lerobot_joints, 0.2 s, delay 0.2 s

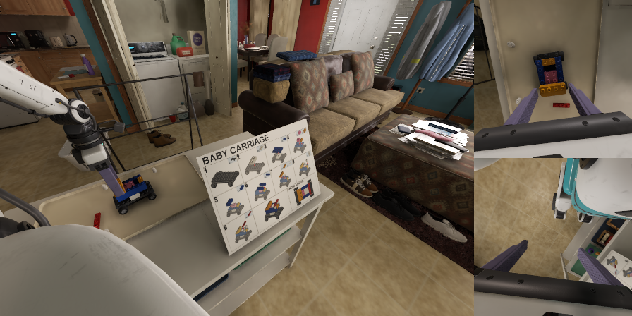R joints 113 52 -70 137 -51 104 -88, 242 -185 285, 0 0 -100, 0 100 0, 128. L joints -3 133 -55 101 -34 42 -54, 234 614 103, 0 -1 -100, -27 -96 1, 77. Torso joints 328. Base. Head 35 38. Camera 141 49 530, 65 45 -62, 57 -82 0
{"right_j1.pos": 113.4, "right_j2.pos": 52.1, "right_j3.pos": -70.5, "right_j4.pos": 136.5, "right_j5.pos": -51.5, "right_j6.pos": 103.6, "right_j7.pos": -88.1, "right_grip.pos": 100, "left_j1.pos": -2.9, "left_j2.pos": 133.5, "left_j3.pos": -54.7, "left_j4.pos": 101.2, "left_j5.pos": -33.5, "left_j6.pos": 42.3, "left_j7.pos": -54.0, "left_grip.pos": 60, "t1.pos": 328.5, "forward.pos": 0.0, "left.pos": 0.0, "turn_left.pos": 0.0, "pan.pos": 35.0, "tilt.pos": 38.0}

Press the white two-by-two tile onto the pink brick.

{"right_j1.pos": 113.4, "right_j2.pos": 52.1, "right_j3.pos": -70.5, "right_j4.pos": 136.6, "right_j5.pos": -51.5, "right_j6.pos": 103.6, "right_j7.pos": -88.1, "right_grip.pos": 100, "left_j1.pos": -0.3, "left_j2.pos": 136.8, "left_j3.pos": -56.3, "left_j4.pos": 103.4, "left_j5.pos": -32.7, "left_j6.pos": 43.8, "left_j7.pos": -53.8, "left_grip.pos": 60, "t1.pos": 328.5, "forward.pos": -0.2, "left.pos": 0.0, "turn_left.pos": 0.0, "pan.pos": 35.0, "tilt.pos": 38.0}
